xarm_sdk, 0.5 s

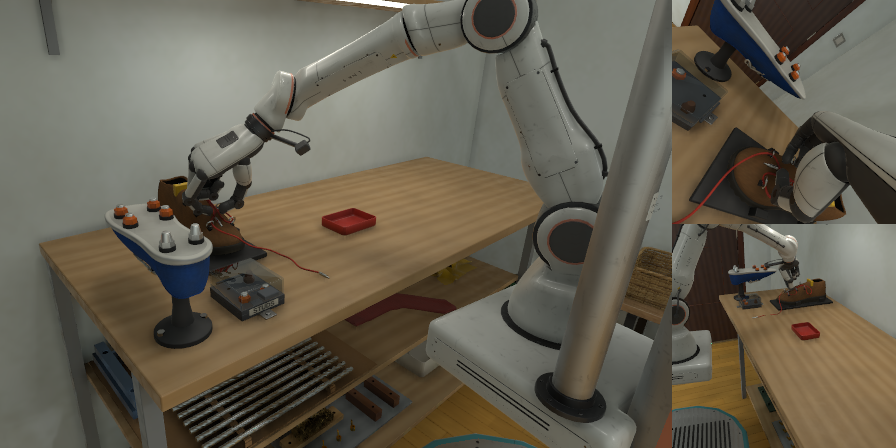R 615 398 91, 30 5 -95, 2 100 6, 2, tips 24 50 154, 25 84 157, 9 62 105, -14 57 94, -31 56 84. Base. Camera -268 726 445, 75 -55 -37, -58 -82 4
arm.set_servo_cartesian([614.8, 397.7, 91.4, 176.7, 17.1, 177.8])
arm.set_gripper_position(10)
arm.move_thumb(24.4, 49.8, 154.5)
arm.move_index(25.4, 83.7, 156.7)
arm.move_middle(8.9, 61.7, 105.3)
arm.move_ring(-14.0, 57.2, 93.6)
arm.move_little(-30.7, 55.7, 84.2)
base.move(0.0, 0.0, 0.0)

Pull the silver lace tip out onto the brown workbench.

arm.set_servo_cartesian([612.5, 399.5, 87.8, 179.1, 18.4, 182.1])
arm.set_gripper_position(0)
arm.move_thumb(24.4, 51.8, 153.5)
arm.move_index(25.4, 81.7, 155.7)
arm.move_middle(8.9, 61.7, 104.3)
arm.move_ring(-14.0, 57.1, 93.2)
arm.move_little(-29.7, 55.6, 83.3)
base.move(0.0, -0.1, 0.0)
